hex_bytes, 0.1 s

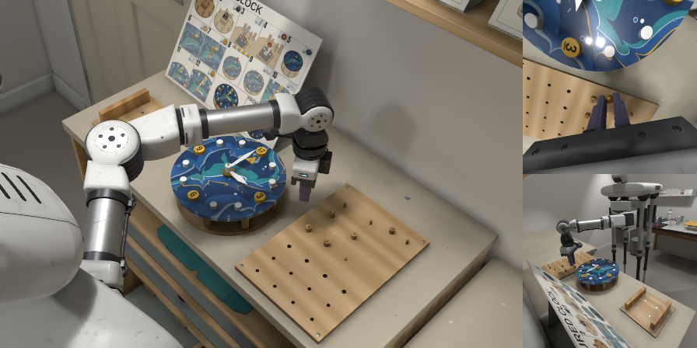R 107 954 881, 0 100 0, 23 0 97, 13. Base. Camera 1020, 1 72 70, 100 -2 0

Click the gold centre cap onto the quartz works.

92082678C800800800FF9800800800
